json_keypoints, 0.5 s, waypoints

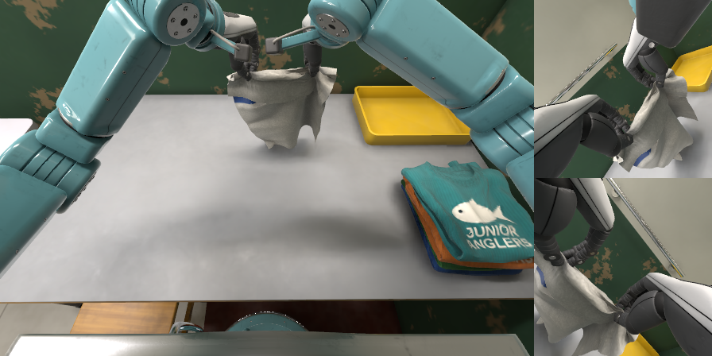R 592 -90 265, 20 -11 -97, 98 3 20, 0, tips 15 44 122, 21 56 125, 4 58 124. L 581 38 265, 20 -11 -97, -91 36 -22, 0, tips 17 -43 122, 21 -57 125, 5 -58 124. Base. Head 0 56. Camera 154 0 532, 56 0 -83, 0 -100 0
{"right": {"points": [568.3, -77.1, 381.6, 582.3, -90.5, 262.7, 601.9, -90.0, 266.7], "thumb": [14.6, 43.5, 122.1], "index": [21.2, 56.3, 124.7], "middle": [4.0, 58.0, 123.8]}, "left": {"points": [556.9, 51.0, 381.8, 571.5, 41.9, 262.7, 589.6, 34.7, 267.1], "thumb": [16.6, -42.6, 122.2], "index": [21.4, -57.3, 124.7], "middle": [4.8, -58.1, 124.0]}, "base": [0.0, 0.0, 0.000], "head": [0.001, 0.980]}

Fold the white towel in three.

{"right": {"points": [537.6, -72.9, 347.7, 548.6, -82.8, 228.2, 568.2, -82.5, 231.7], "thumb": [18.5, 62.9, 112.8], "index": [20.2, 41.3, 117.5], "middle": [4.4, 52.3, 121.4]}, "left": {"points": [531.1, 55.5, 346.9, 541.3, 50.1, 227.0, 559.5, 42.7, 230.6], "thumb": [17.9, -62.4, 113.0], "index": [20.3, -41.8, 118.2], "middle": [4.9, -52.3, 121.4]}, "base": [0.1, 0.0, 0.000], "head": [0.001, 0.978]}
